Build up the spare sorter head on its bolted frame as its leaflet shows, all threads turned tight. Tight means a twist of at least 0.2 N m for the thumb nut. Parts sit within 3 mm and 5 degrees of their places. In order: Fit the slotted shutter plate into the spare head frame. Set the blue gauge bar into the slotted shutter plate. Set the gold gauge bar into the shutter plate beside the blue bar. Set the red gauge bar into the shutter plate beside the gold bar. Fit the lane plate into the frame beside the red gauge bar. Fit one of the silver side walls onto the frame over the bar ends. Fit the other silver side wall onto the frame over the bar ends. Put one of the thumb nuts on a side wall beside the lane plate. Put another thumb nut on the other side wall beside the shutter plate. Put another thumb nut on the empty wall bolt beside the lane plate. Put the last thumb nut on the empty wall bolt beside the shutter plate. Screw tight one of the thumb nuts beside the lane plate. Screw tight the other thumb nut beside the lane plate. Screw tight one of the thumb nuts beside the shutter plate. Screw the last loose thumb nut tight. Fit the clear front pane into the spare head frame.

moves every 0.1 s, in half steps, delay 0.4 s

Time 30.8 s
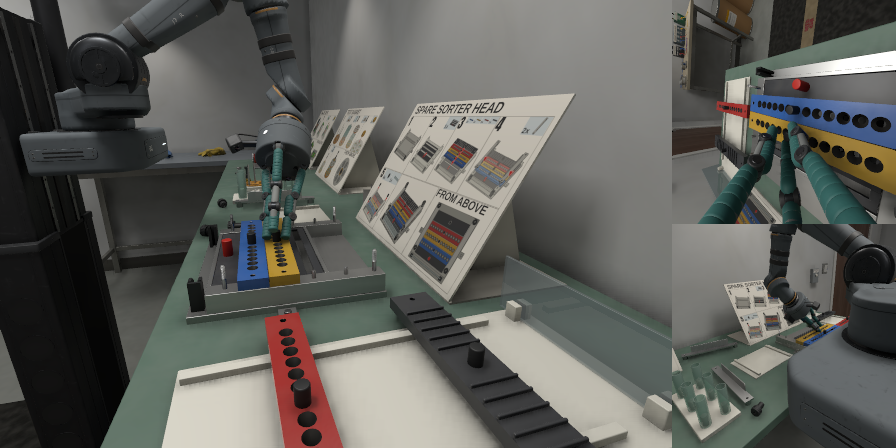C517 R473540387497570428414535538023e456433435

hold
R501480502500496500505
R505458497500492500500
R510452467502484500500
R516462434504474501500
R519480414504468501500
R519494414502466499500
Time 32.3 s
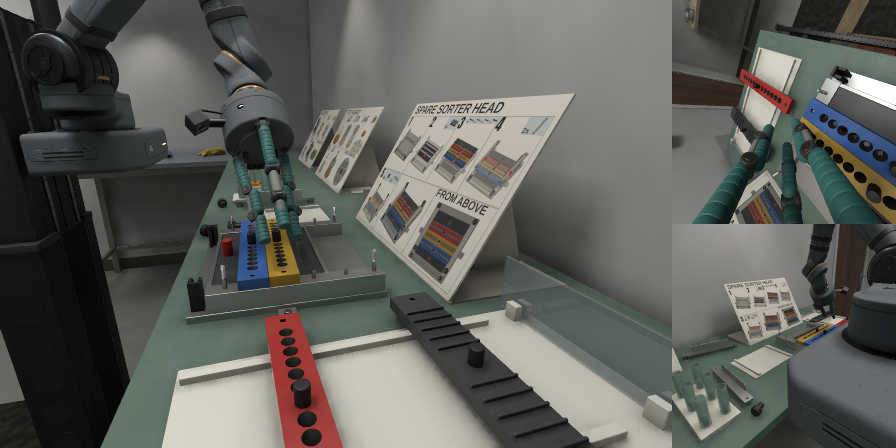C517 R480532357527571435406535499032e438424407

hold
R500500500
hold
hold
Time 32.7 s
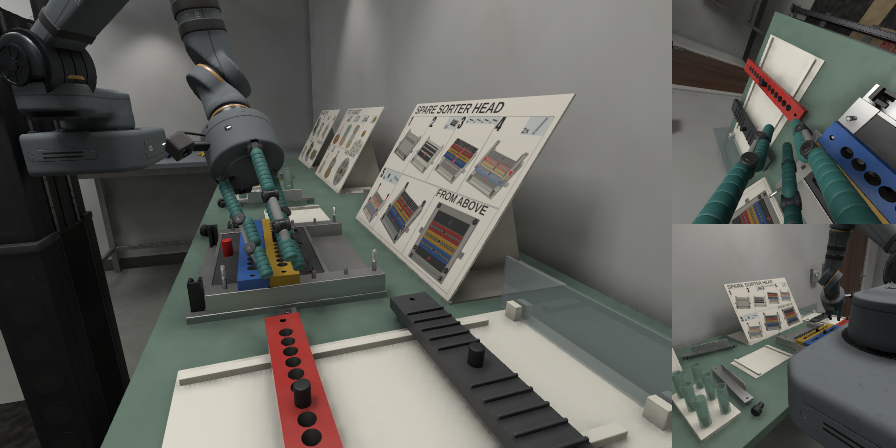C517 R482537348537570439408536485032e435430397

R500500498
hold
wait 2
B500496500
B500485500
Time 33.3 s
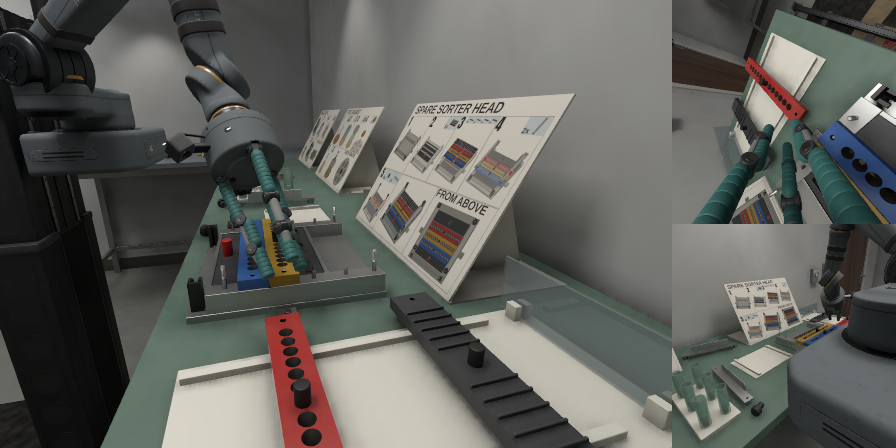C517 R483537348537569439408536485032e435430397

B500470499
B500456499
B500447499
B500443499
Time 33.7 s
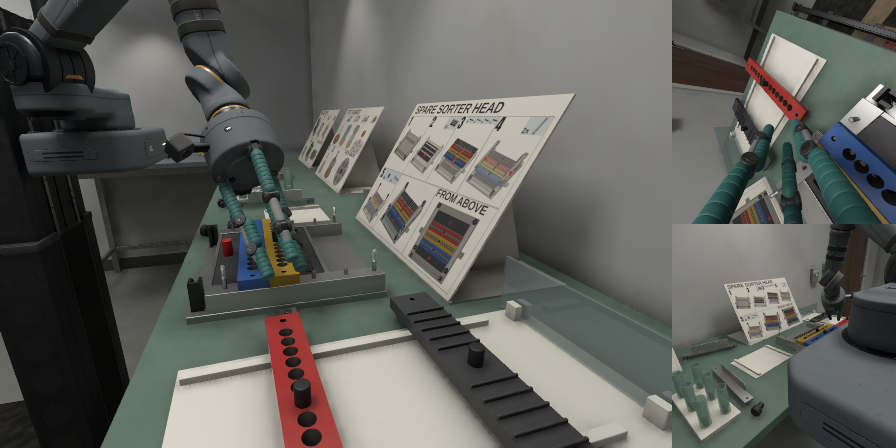C517 R483537347537569438408536485032e435430397

B500445499
B500453499
B500465499
B500479500
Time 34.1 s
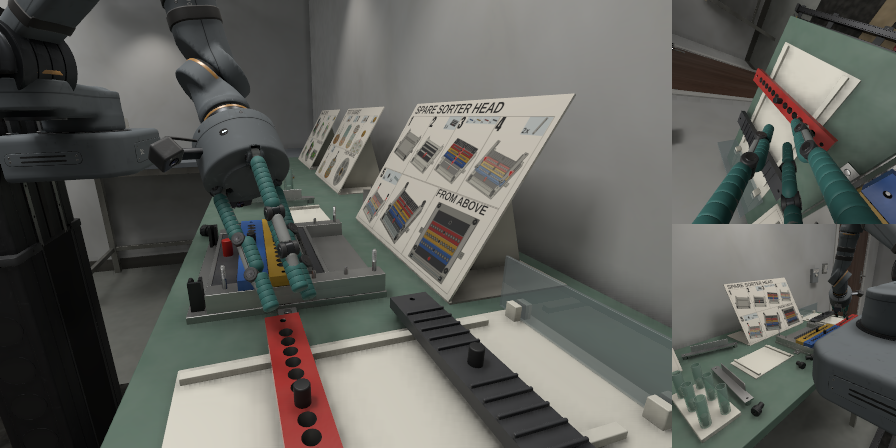C517 R487537327537569438408536485032e439430380

hold
hold
hold
hold
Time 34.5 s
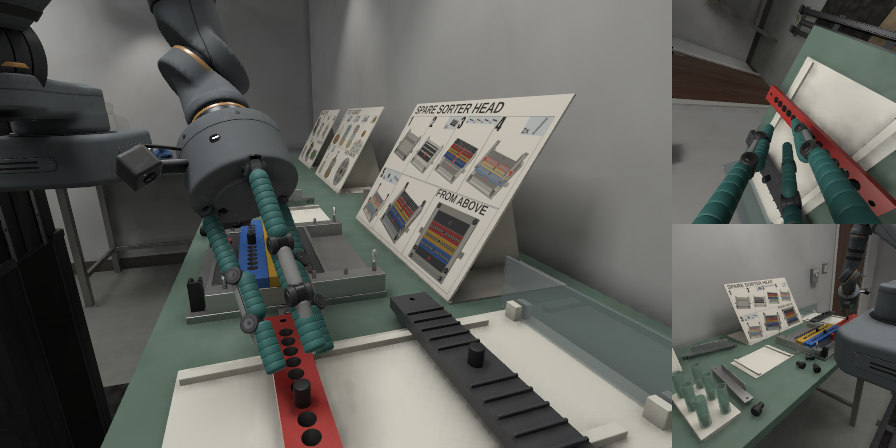C517 R491537307537570439408536485032e443430359

hold
hold
hold
R497520503500500500496
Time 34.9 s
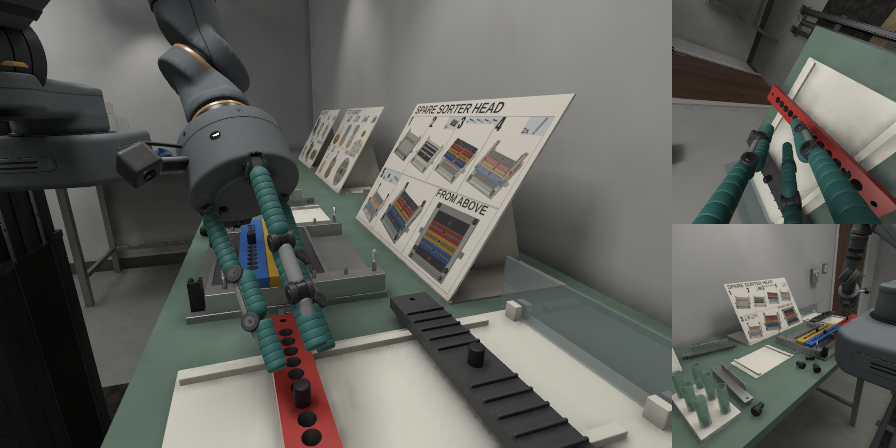C517 R491537308537569438408536485032e444430357

R497540503
R500546498
R503538495500502500500
R501520494
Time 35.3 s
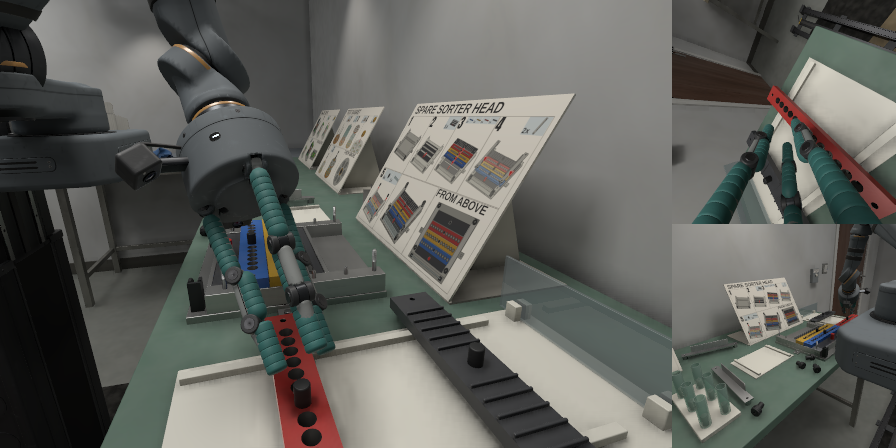C517 R491537308537569438408536485032e444430357

R500506498
R500506500502498500490
R500506500502498500490
R500504500500500500490
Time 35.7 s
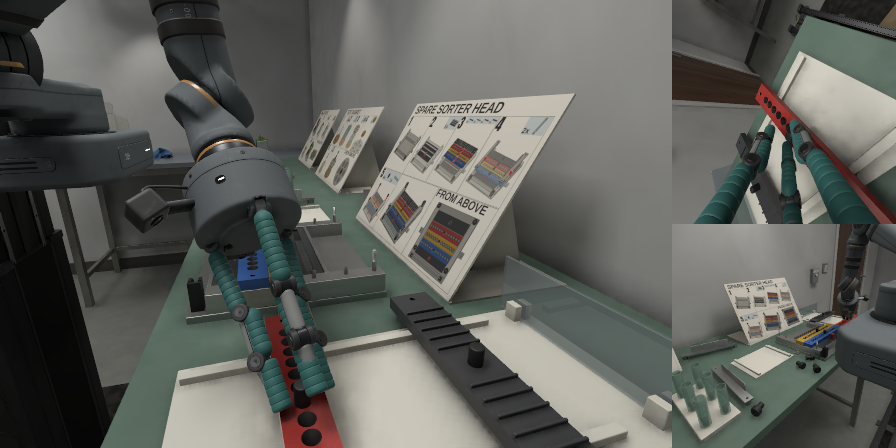C517 R491546307537569438408536486028e448438356

R502502500500500500488
hold
hold
hold
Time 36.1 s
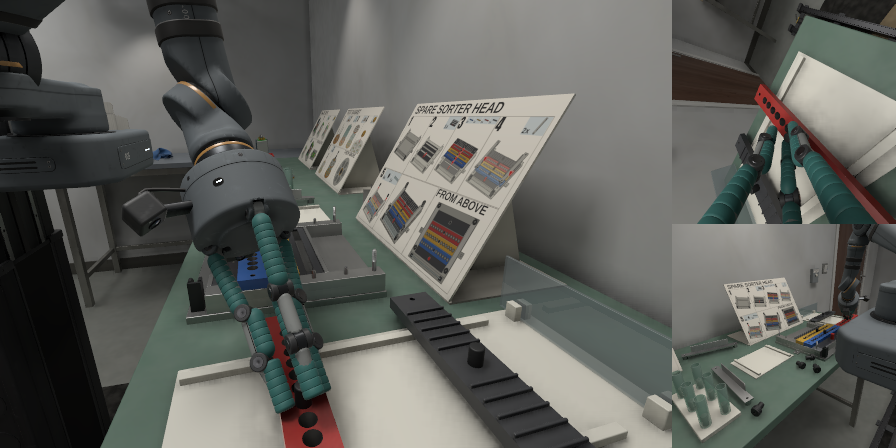C517 R491546307537569438408536486019e448438356

hold
hold
hold
R501472506
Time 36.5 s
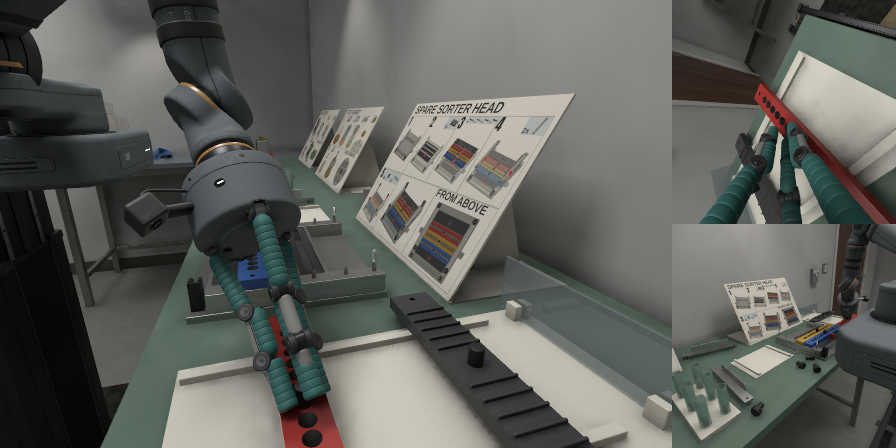C517 R491546307537569438408536486017e448438356

R498444516
R496432542
R494432568498502500500
R494442591
R492458601
R491476605500502500500
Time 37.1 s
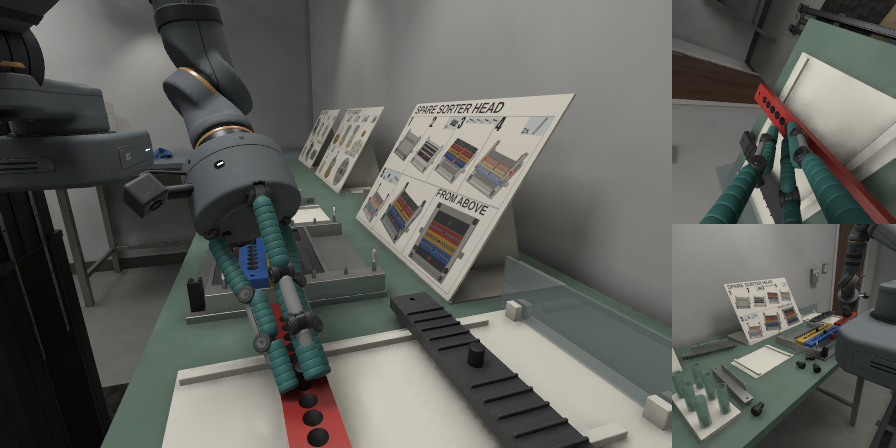C517 R491541309537570439408536486017e446433358

R488490606e505488580
R490496609500502500500e501496581
R490498609e499502580
R489500611500502502500e497504580
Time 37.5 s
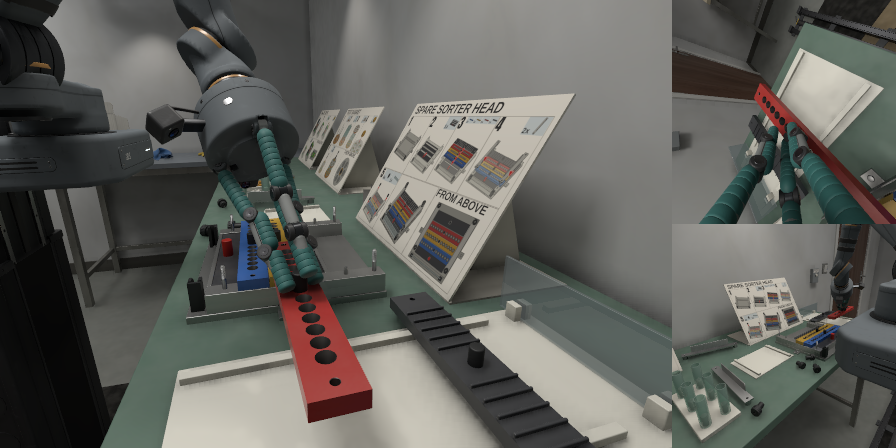C517 R490530324536569438408536486017e443422372

R487502610e500504582
R489504611
R489508611
R488516608502502500500
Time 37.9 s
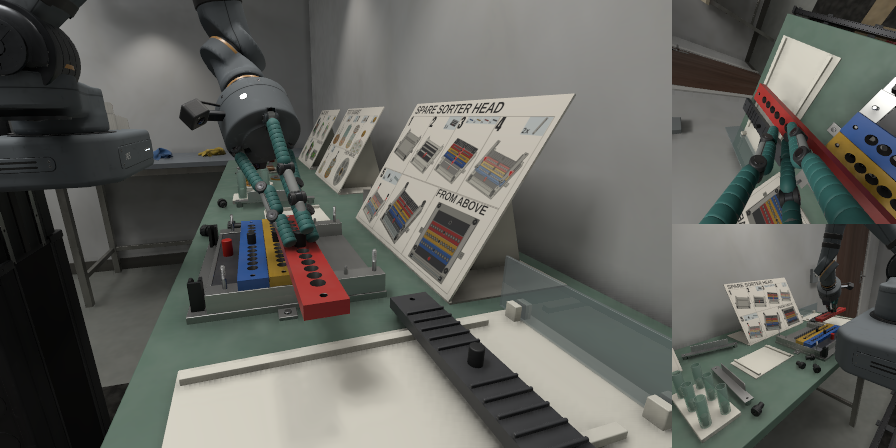C517 R487527349536569437408536487017e443420389

R490524600
R493532572
R496536542500500500500
R498524518
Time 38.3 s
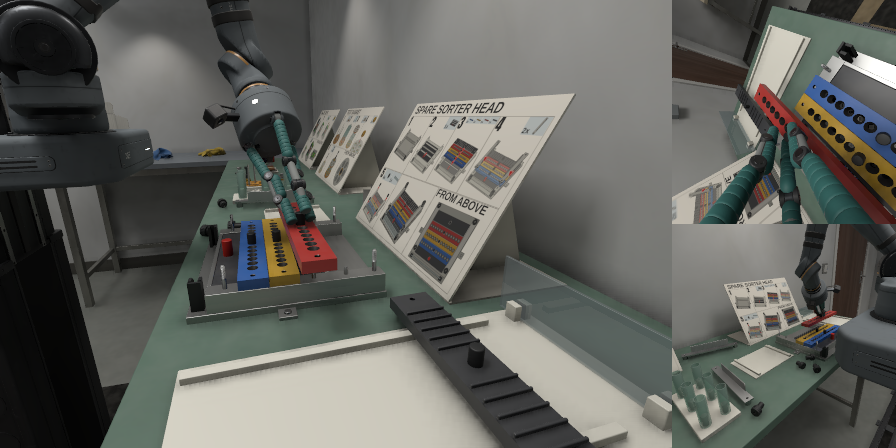C517 R485528370534569437407535488017e444422407

hold
hold
hold
hold
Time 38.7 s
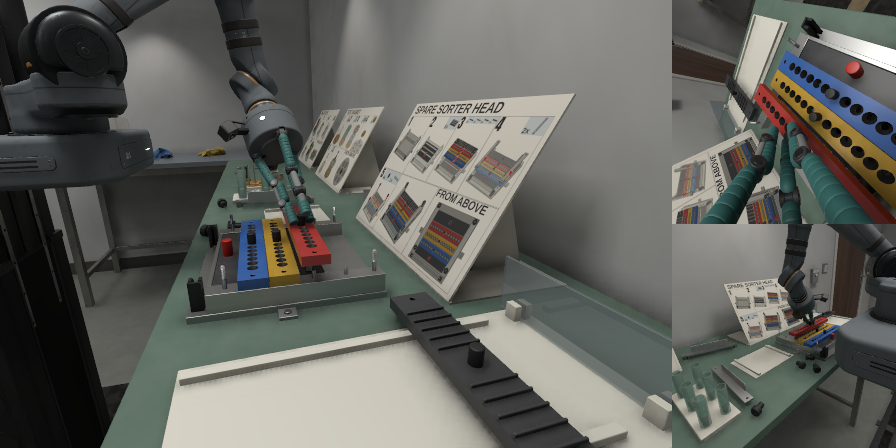C517 R484535389534569436407535489017e447428422

hold
hold
R498498501
hold
R500498502
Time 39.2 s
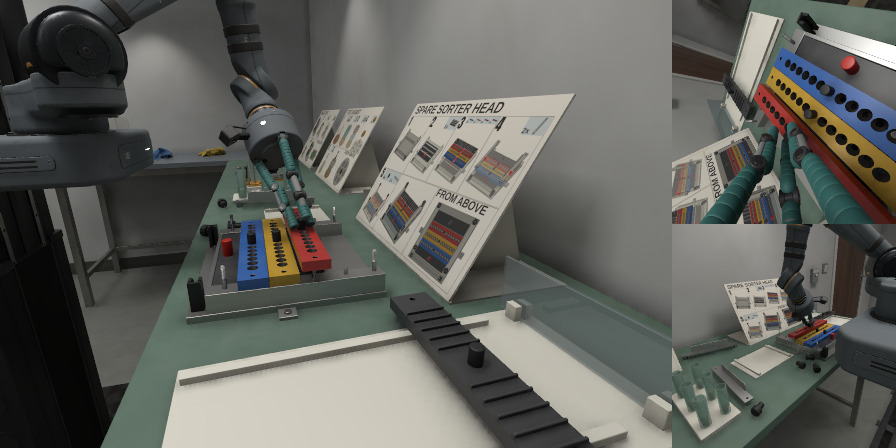C517 R484536389534570437407535489017e447428423

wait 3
R499500498
R497504495
R497506497
R500506500
R500506502500502500500
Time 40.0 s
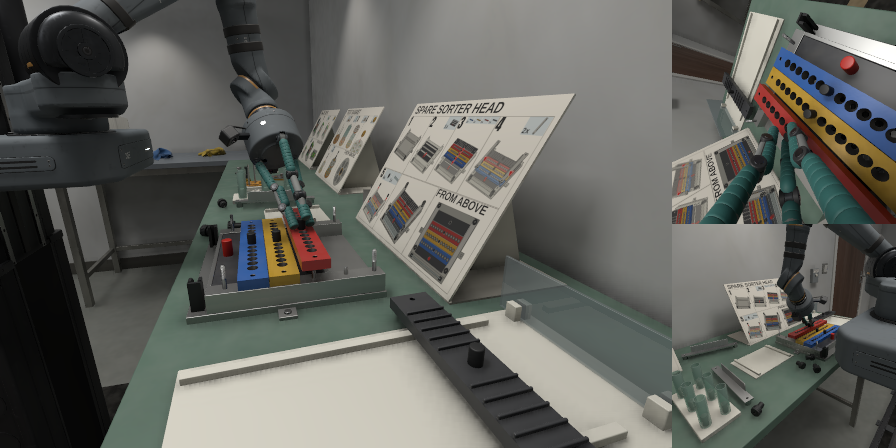C517 R483536390534570437407535489017e447428423

R500508500
R500508500
R500508502
R500506502
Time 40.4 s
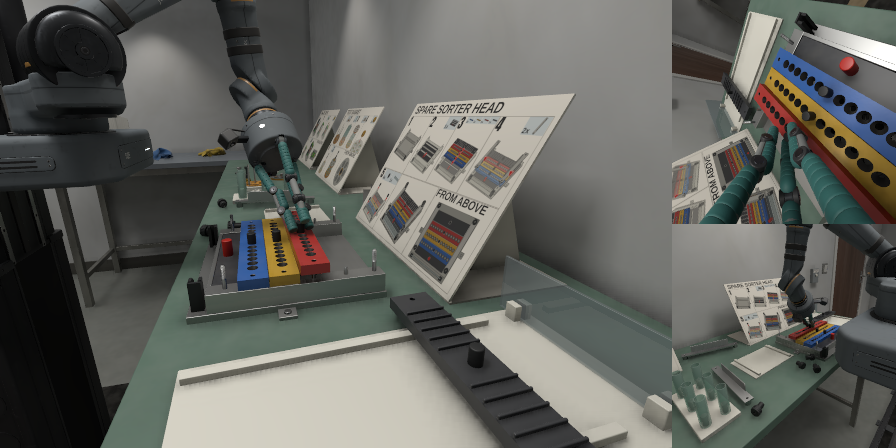C517 R483537389534570437407535489017e448429423

R500506502
hold
hold
R500498500500500500500
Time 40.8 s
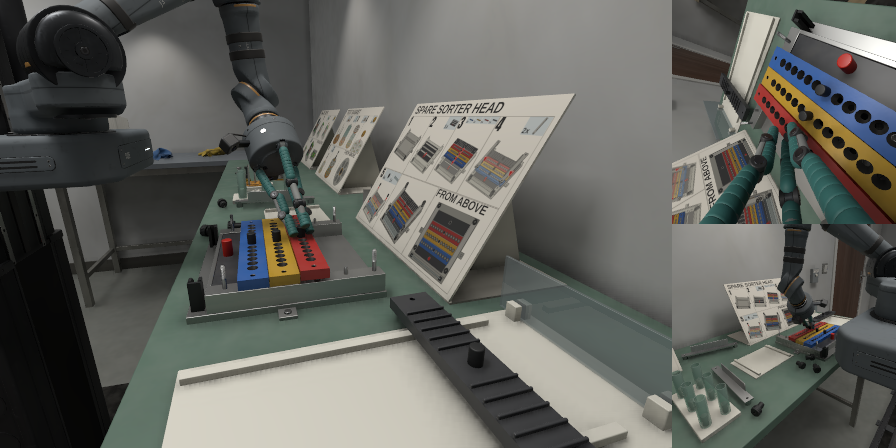C517 R483540389533570436407535490017e449431424

hold
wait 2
R500500500500500500510
hold
hold
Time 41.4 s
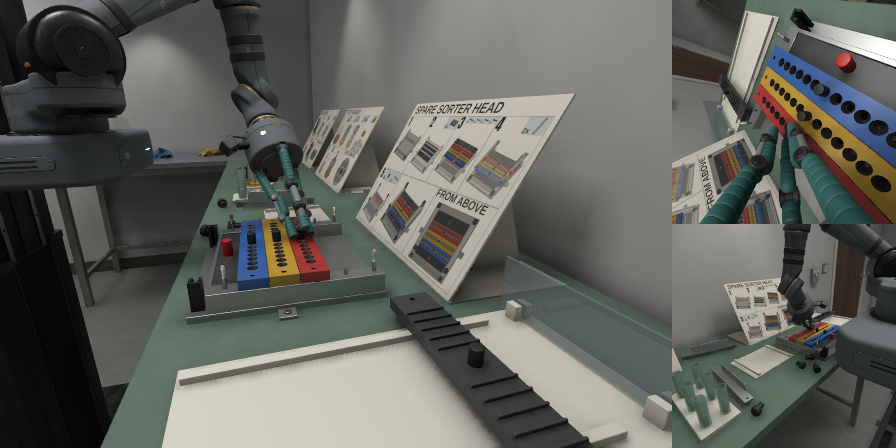C517 R483540389533570436407535490017e449432425

hold
hold
hold
R505482495500498500505
R512466484500496500500
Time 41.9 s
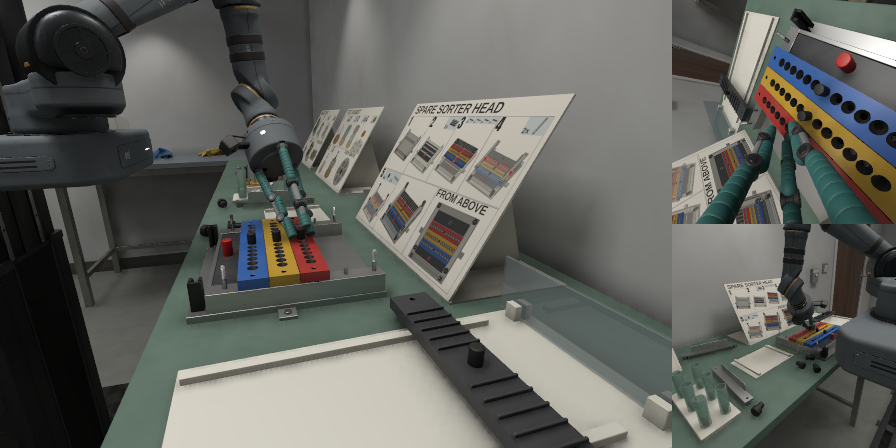C517 R483540389533569436407535490025e449432425

R530472454500492500500
R549490426500490500500
R557500411502490500500
R558500413500490500500
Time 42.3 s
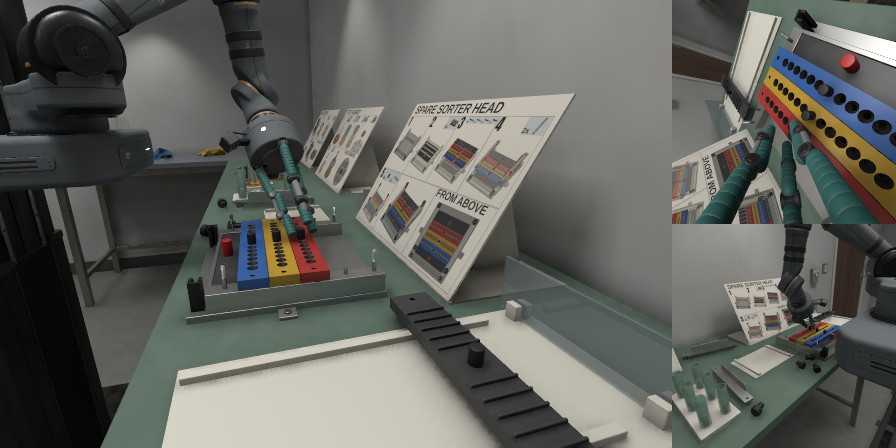C517 R484537388534570437407535489030e448430424

R558498415500488500500
R558498413500488498500
R559500411500488498500
R557500411499488498500
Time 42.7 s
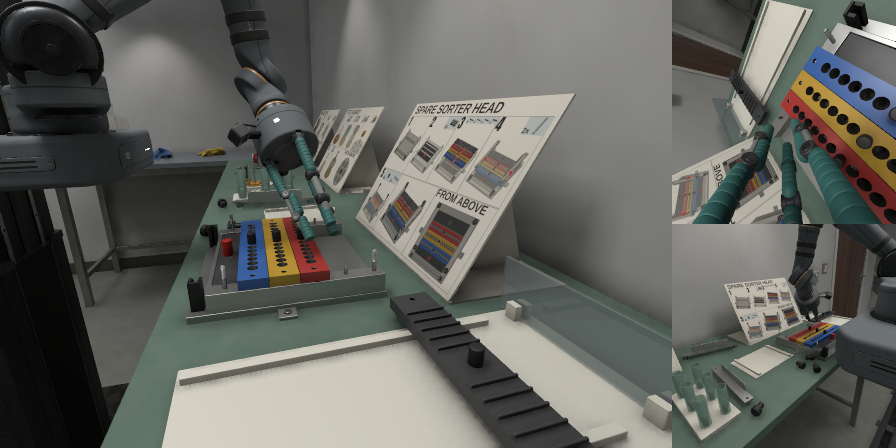C517 R493535375537570439408535484032e451427409

R556500413499488498500
R558500413500488498500
R558500413500488498500
R557502411499488498500
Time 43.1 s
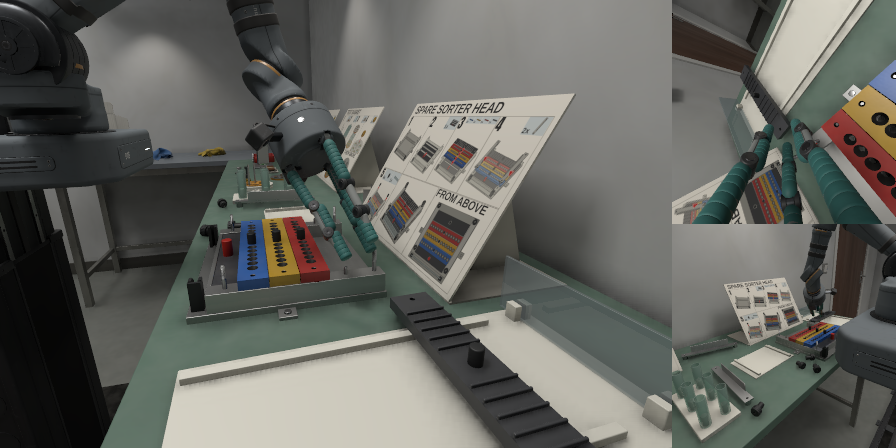C517 R506535354542571443409535476032e454428392

R556506415499488498500
R553510418499490498500
R541518440499492498500
R525524465
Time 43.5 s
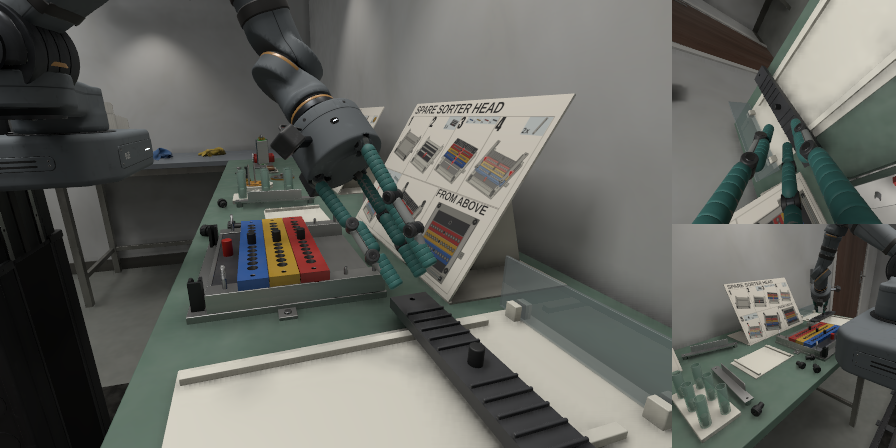C517 R517535338546570446412535469032e455431376

R512518486
R503508497500498498500
hold
hold
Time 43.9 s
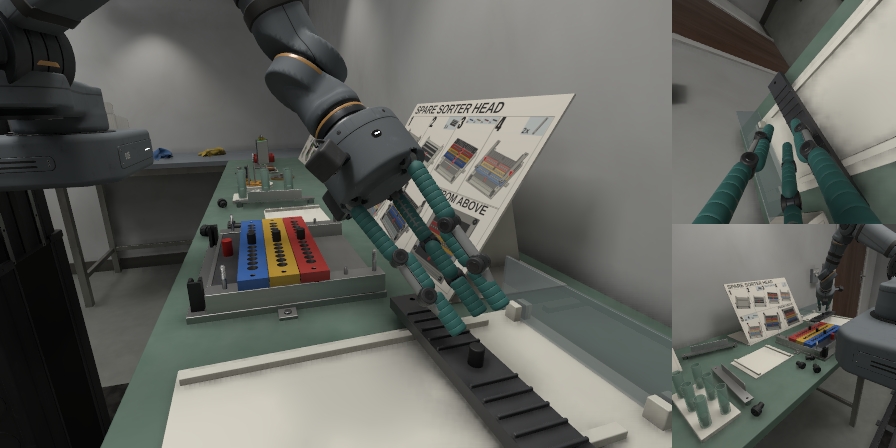C517 R529539320551570449414535463032e458438363

R502514500500500500496
R502528499
R503532497
R503526495
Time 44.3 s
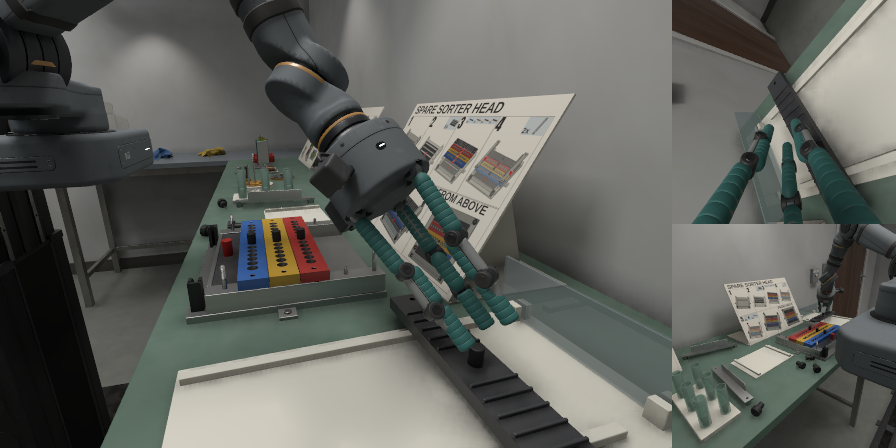C517 R529540319552569450415536462032e458440361

R503516497
hold
hold
R500506500501500502490
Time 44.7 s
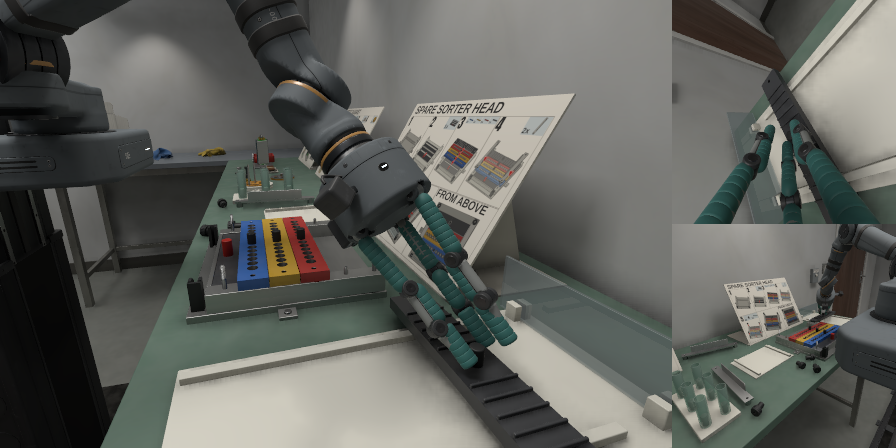C517 R530546318552569450415536462028e460444361

R500506500501500502490
R500506500502500500490
R500504498500500500487
hold
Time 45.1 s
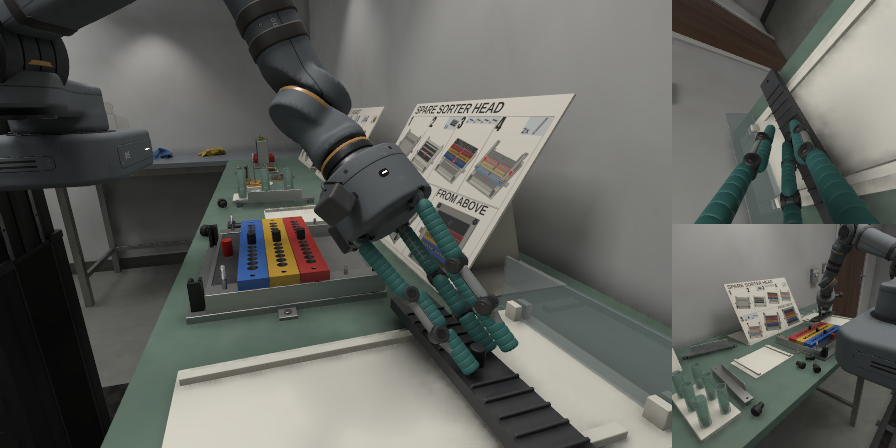C517 R530546318552569449415536462028e460446360

hold
hold
hold
hold
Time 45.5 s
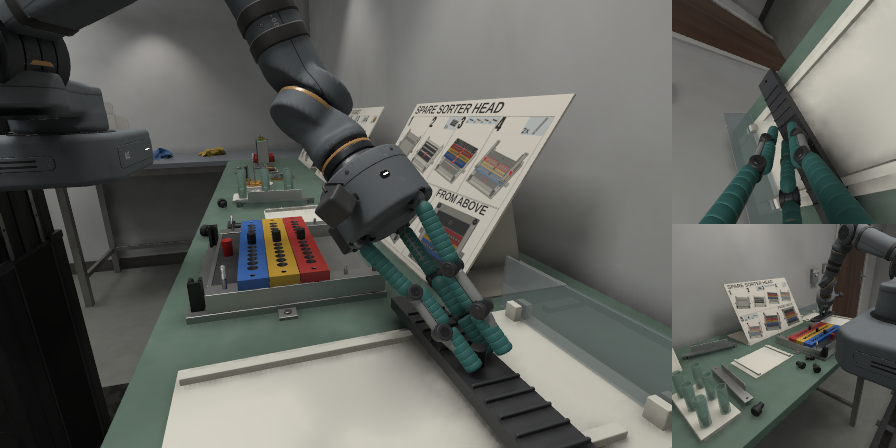C517 R530546318551570450415536462018e460446360

hold
R500474502
R496448509
R489424526
R478416546
R472418563
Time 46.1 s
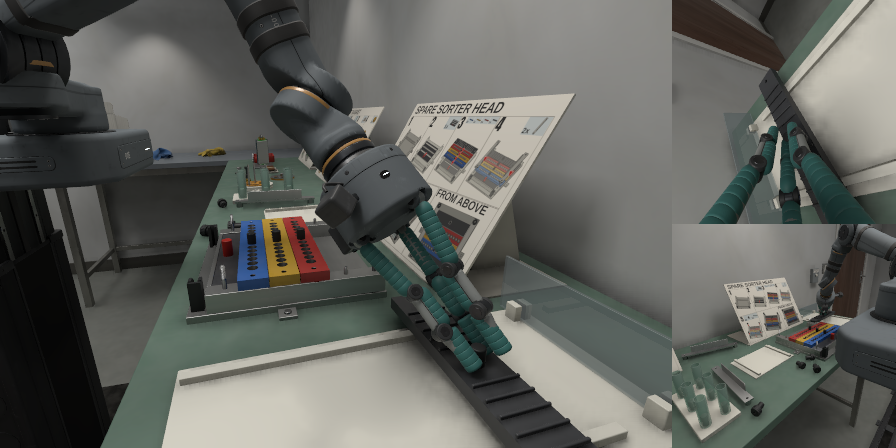C517 R530547318551569450415536462017e460446360

R468428570498502500500
R464448580
R460466587500502500500
R457482592
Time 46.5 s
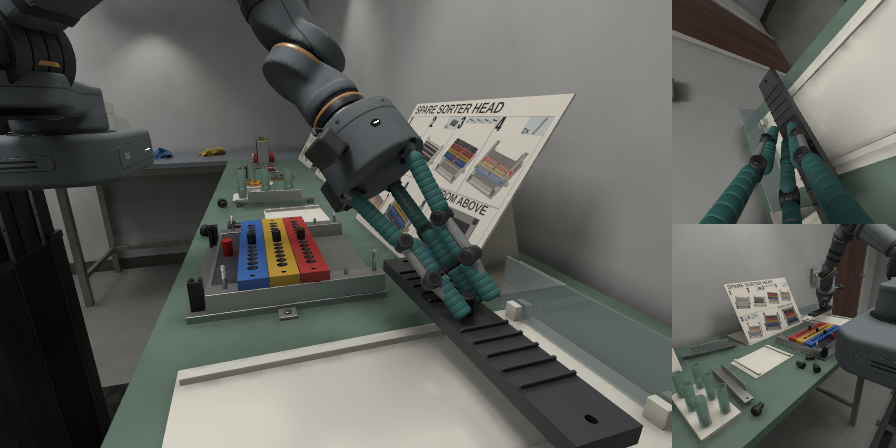C517 R527533323551570450415536462017e455433365

R454492594500502500500
R454498594
R456500596500502500500
R454500596
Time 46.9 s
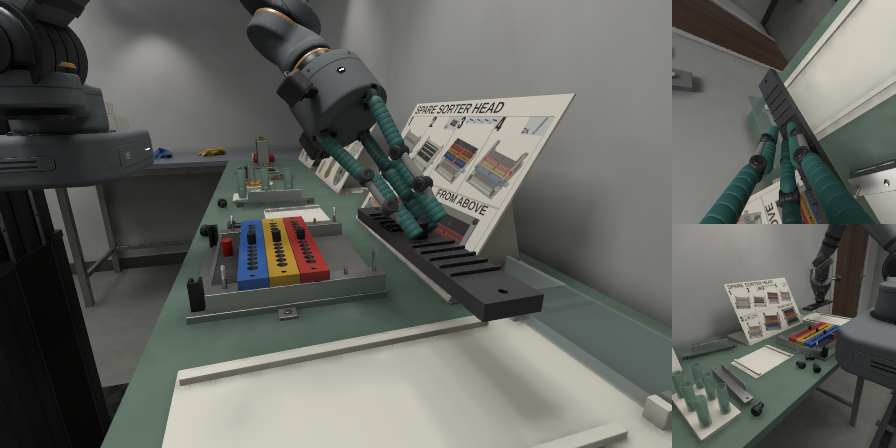C517 R519522340551570449414535463017e449422376

R454502596
R455512592500502500500e493506570
R455526590e496518573
R458542587
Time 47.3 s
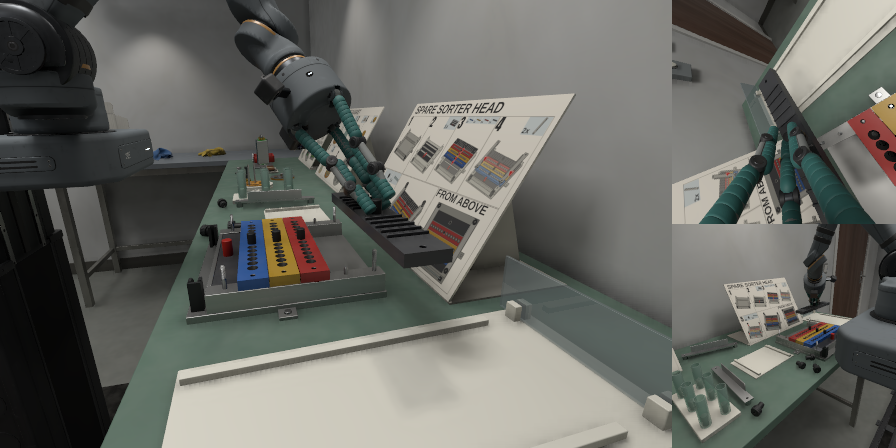C517 R511521357550570449414535464017e446418389

R463550577501500502500
R475550553
R487542530
R493524511
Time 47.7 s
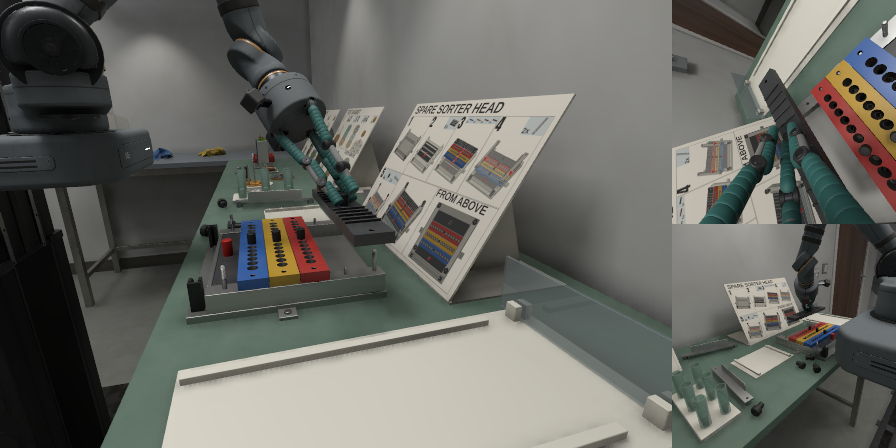C517 R501524377549569448413535465017e444419405

hold
hold
hold
R498498500
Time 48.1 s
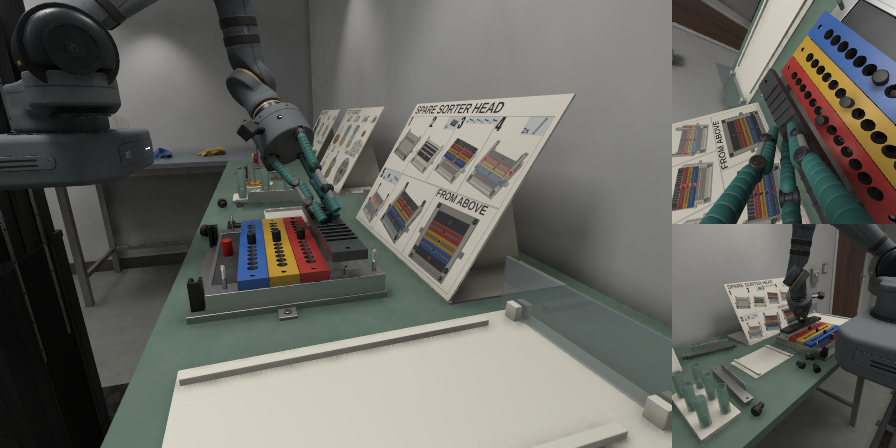C517 R495535392549570447413534465017e447427419

R498500500498502500500
R498502500
R500504502
R498506501
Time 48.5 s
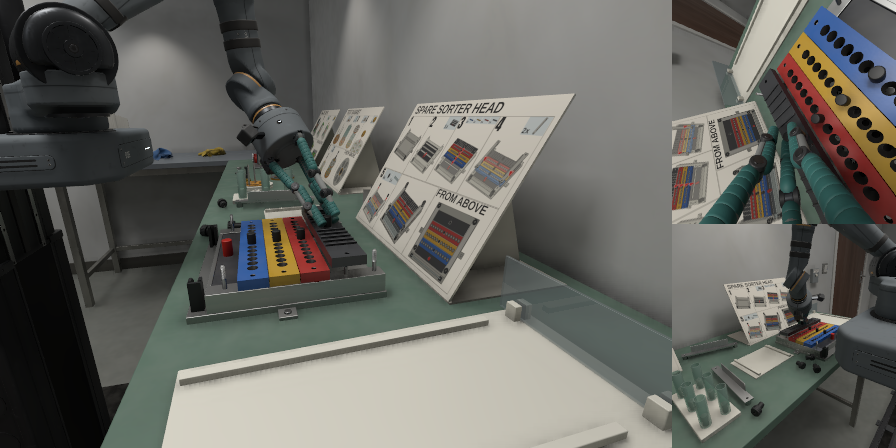C517 R494536392549570448413534465017e447427419

R498506500
R498506500
R500506500
R500508502
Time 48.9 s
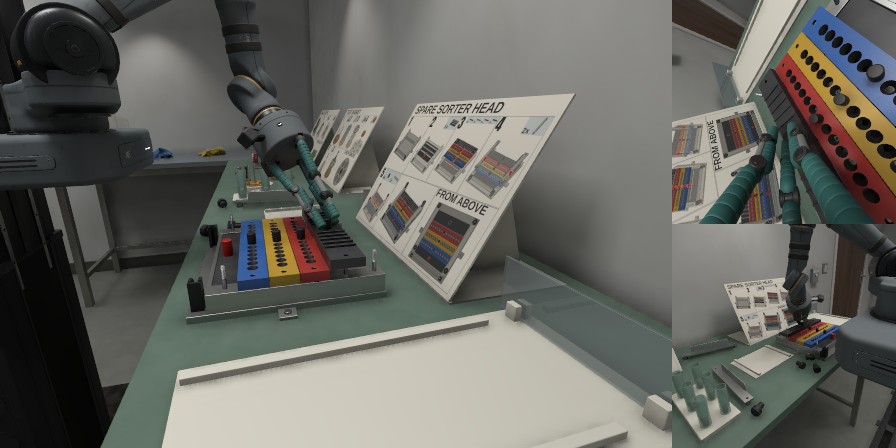C517 R494537392548570447413534466017e448429420

R500506502
R498506501
hold
hold
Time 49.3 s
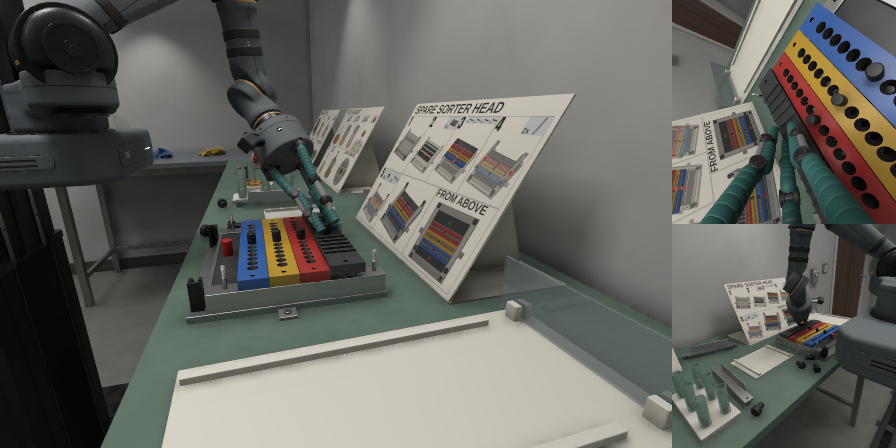C517 R494539392548570447413534466017e449430420

R500500502
hold
R500498502500500500500
hold
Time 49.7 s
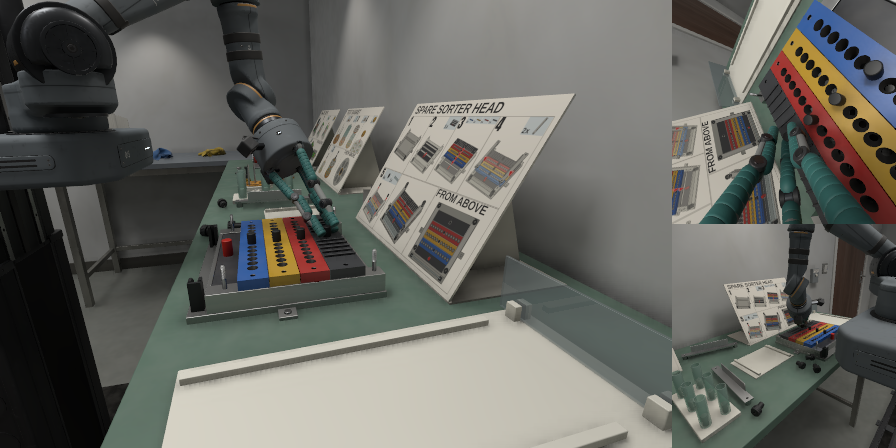C517 R494540392549569447413535466017e449432421

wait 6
R500498502500500500510
R500500500
hold
hold
hold
hold
R489484518501498502507
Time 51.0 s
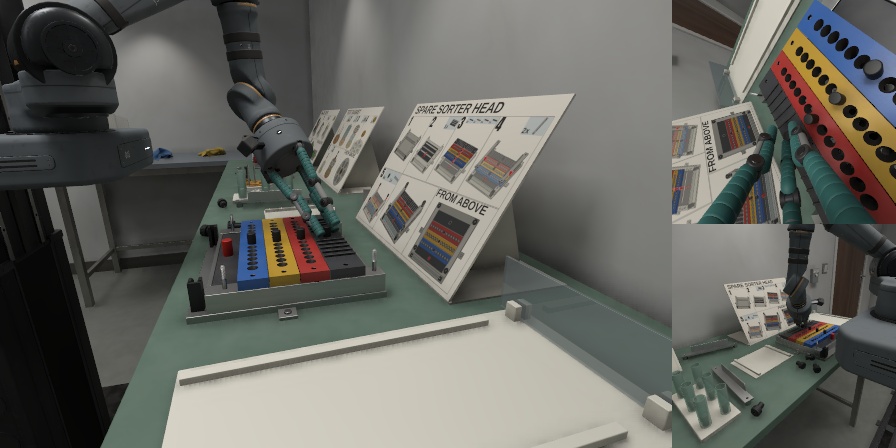C517 R494540392549569447413535466024e449431421

R477468542504496507500
R466474572507494514500
R460494595509492521500
R459502607511490523500
R459504609513490524500
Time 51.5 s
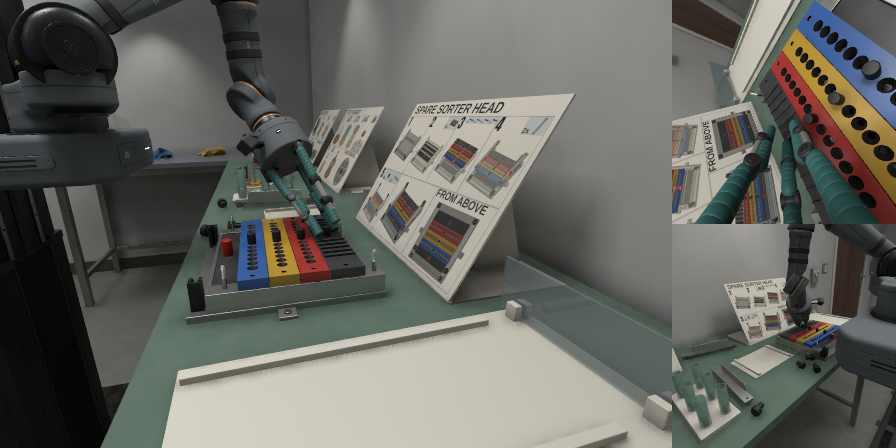C517 R494540392548570447413535466027e448430421

R457504607513490524500
R457504607513490524500
R459504609513488522500
R459504609515488522500
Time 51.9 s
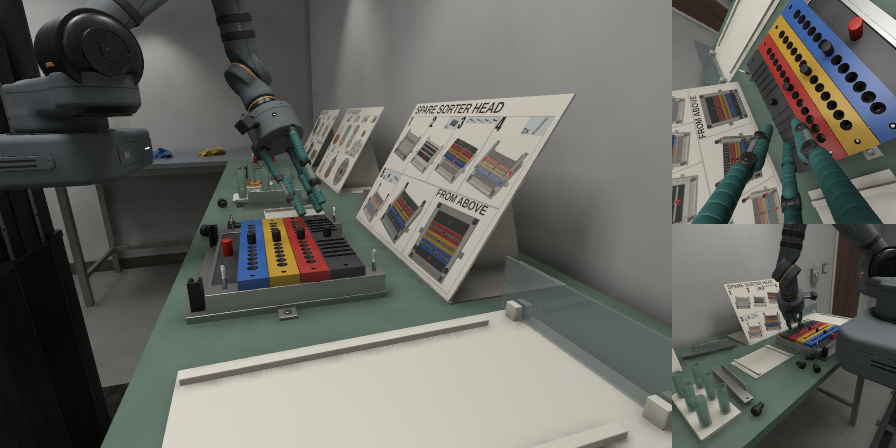C517 R485536412542579456411526462035e443422428

R457502609515488522500
R459502609515488522500
R459504609516486520500
R459504609516486520500e495506528
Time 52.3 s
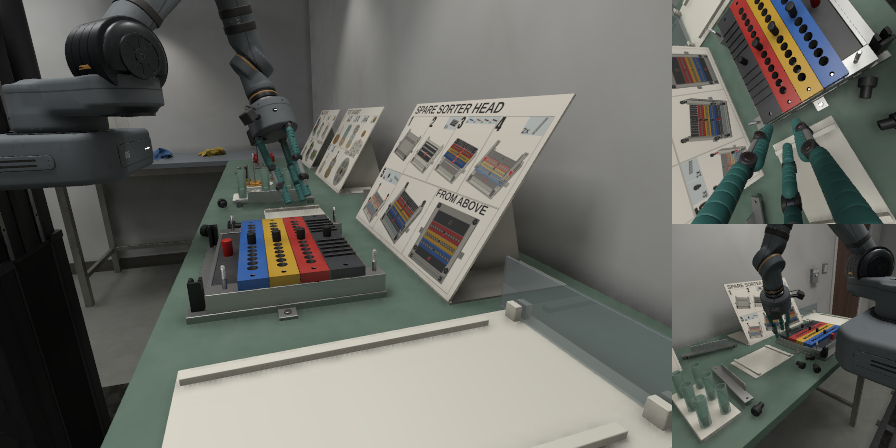C517 R477536436531589466411515456035e440419436

R457502607518486519500
R457502607518486519500
R459502607518488519500
R463504602516488518500
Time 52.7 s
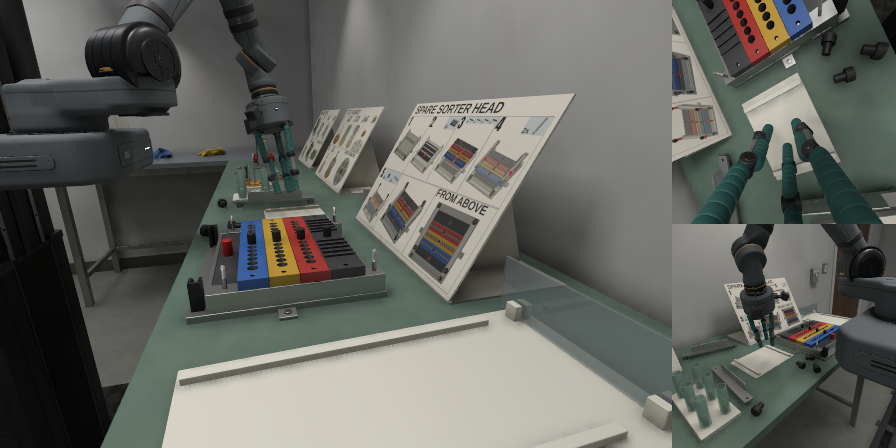C517 R468537459519596479414506449035e439418444

R471512577513490514500
R480522547510494509500
R493516521
R499506506
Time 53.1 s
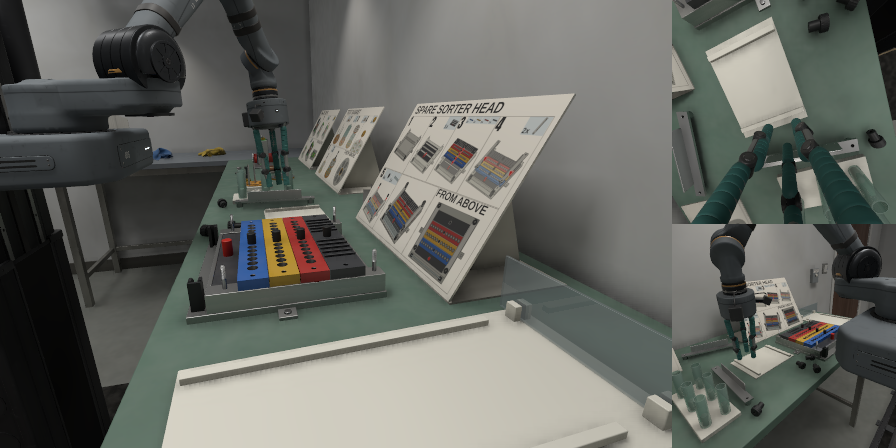C517 R458537483507599492419501441035e439420452

hold
R500500498
hold
hold
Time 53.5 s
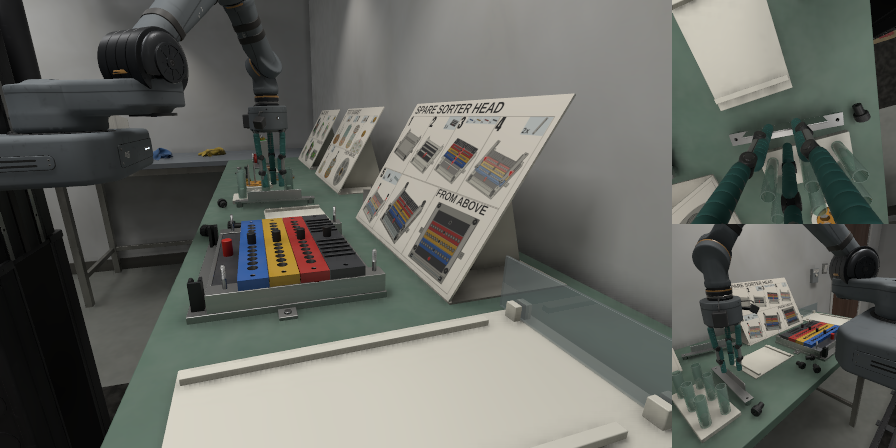C517 R454540495501600499422500437034e439424457

hold
R500500498
hold
hold
hold
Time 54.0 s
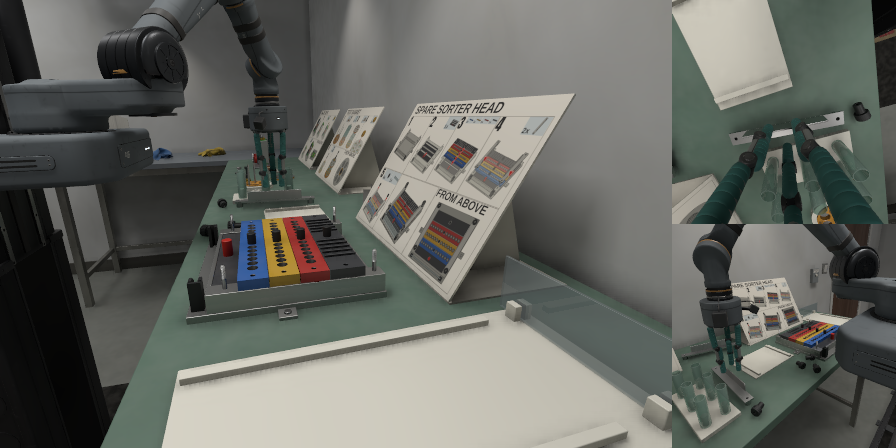C517 R454540495501600500422500437034e439424457

R500520500500500500491
R500538500
R500544498
R502538499
R500522500502500500500
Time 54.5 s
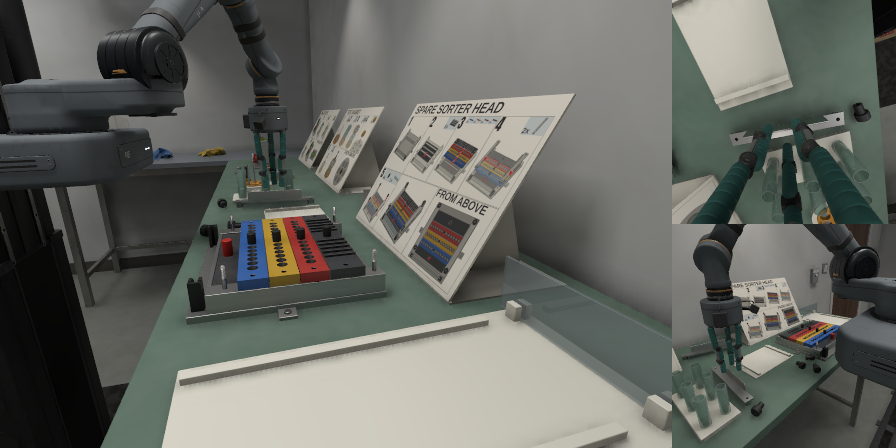C517 R454540495501600500422500437035e439424457

hold
hold
R500498500500500500475
hold
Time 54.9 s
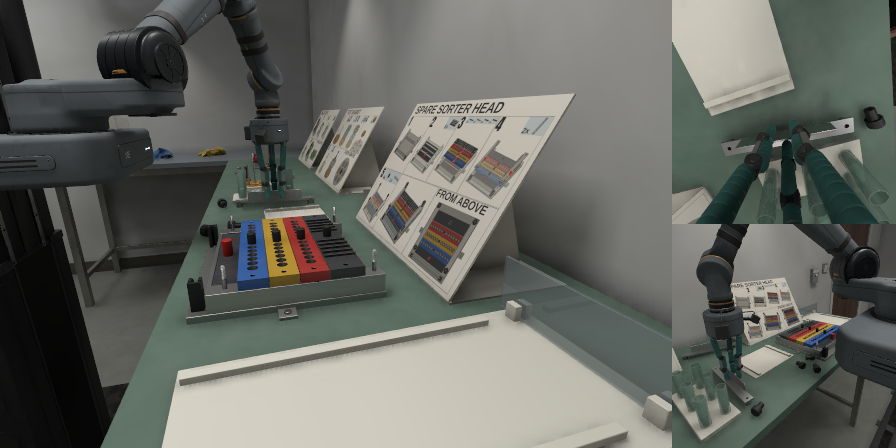C517 R454548494500600499422500437026e441429461

hold
hold
hold
hold
